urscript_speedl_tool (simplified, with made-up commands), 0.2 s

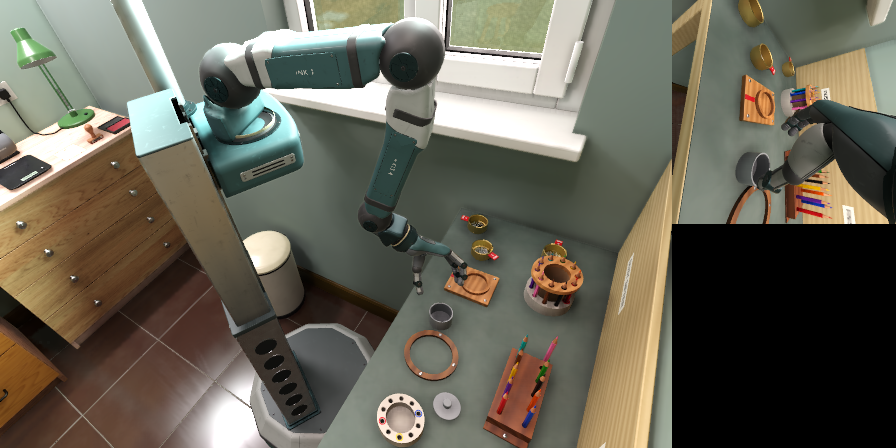R 143 764 557, 13 87 -48, 98 -4 20, 79, tips 15 0 125, 21 94 126, 4 94 125. Base. Camera 850, -9 69 72, 99 13 0

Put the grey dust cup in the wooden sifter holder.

speedl(in_tool([-0.032, -0.013, 0.069, 0.12, -0.03, 0.01]), a=5)
rq_move(44)
set_thumb([0.000, 0.000, 0.000])
set_index([0.000, 0.000, 0.000])
set_middle([0.000, 0.000, 0.000])
set_base([0.000, 0.000, 0.00])
